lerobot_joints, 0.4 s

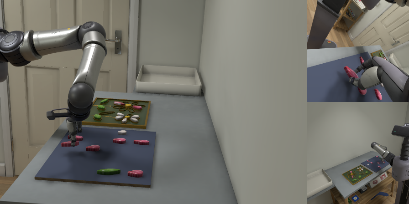R joints 132 64 -101 96 -119 96 -20, -36 -470 52, 0 0 -100, 71 70 0, 6, tips 13 25 104, 13 52 106, 6 37 57, -8 34 51. Torso joints 741. Base. Camera -894 -1115 520, 87 38 -30, 42 -91 5
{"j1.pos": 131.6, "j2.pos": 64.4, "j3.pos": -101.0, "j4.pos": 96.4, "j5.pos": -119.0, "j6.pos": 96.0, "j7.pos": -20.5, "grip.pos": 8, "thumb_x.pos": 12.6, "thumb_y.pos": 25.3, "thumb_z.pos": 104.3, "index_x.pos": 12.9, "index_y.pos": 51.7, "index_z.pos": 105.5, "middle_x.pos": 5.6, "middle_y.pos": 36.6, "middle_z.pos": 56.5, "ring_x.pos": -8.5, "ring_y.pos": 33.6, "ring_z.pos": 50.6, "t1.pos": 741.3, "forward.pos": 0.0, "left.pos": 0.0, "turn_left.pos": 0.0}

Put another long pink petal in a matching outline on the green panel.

{"j1.pos": 129.6, "j2.pos": 45.1, "j3.pos": -86.1, "j4.pos": 107.8, "j5.pos": -115.5, "j6.pos": 88.4, "j7.pos": -7.0, "grip.pos": 0, "thumb_x.pos": 13.5, "thumb_y.pos": 36.8, "thumb_z.pos": 100.8, "index_x.pos": 14.6, "index_y.pos": 41.2, "index_z.pos": 102.2, "middle_x.pos": 5.6, "middle_y.pos": 36.6, "middle_z.pos": 53.7, "ring_x.pos": -8.5, "ring_y.pos": 34.1, "ring_z.pos": 48.1, "t1.pos": 741.3, "forward.pos": 0.0, "left.pos": 0.0, "turn_left.pos": 0.0}
